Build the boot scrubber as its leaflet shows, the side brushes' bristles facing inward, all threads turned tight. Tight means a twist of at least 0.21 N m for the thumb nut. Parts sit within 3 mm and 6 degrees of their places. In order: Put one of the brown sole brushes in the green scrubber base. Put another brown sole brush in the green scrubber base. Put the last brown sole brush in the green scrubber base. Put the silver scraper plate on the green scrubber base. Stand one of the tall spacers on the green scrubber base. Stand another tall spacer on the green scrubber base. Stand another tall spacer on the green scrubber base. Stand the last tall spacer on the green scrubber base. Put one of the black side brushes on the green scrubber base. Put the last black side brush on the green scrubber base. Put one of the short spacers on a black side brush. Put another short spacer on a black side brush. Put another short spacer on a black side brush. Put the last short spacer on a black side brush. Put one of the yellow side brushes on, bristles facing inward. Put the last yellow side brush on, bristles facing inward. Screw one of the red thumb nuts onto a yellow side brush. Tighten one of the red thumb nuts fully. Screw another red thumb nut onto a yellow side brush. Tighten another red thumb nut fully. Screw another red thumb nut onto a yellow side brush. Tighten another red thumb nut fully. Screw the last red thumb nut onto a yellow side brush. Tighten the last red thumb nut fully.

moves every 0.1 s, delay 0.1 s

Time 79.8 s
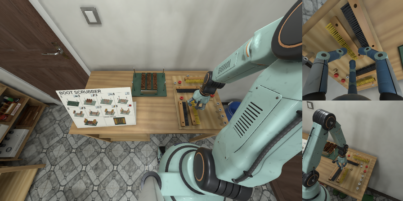C563 R578659317501600497452503587033t500475647i521512647m478512647e565519280 E500562

R549505476501491500500
R549505476500491499500
R549505477500492499500
R550505476500491499500
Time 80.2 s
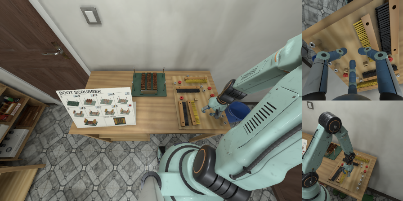C563 R599661307500600498440501580033t500475647i521512647m478512647e576520277 E500562

R549504476500491500500
R549505476500491500500
R546506478501492499500
R532511485500495499500
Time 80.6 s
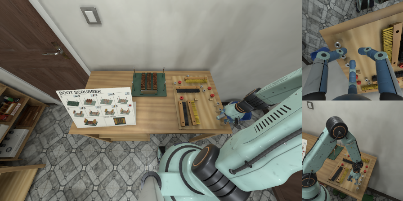C563 R620663296499600500430500571033t500475647i521512647m478512647e589522273 E500562

R517514492500497499500
R507510498
hold
hold
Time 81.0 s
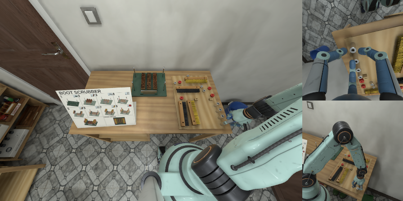C563 R630667291500600500426499567033t500475647i521512647m478512647e596526273 E500562

hold
R500507501
R500514501
R500515501
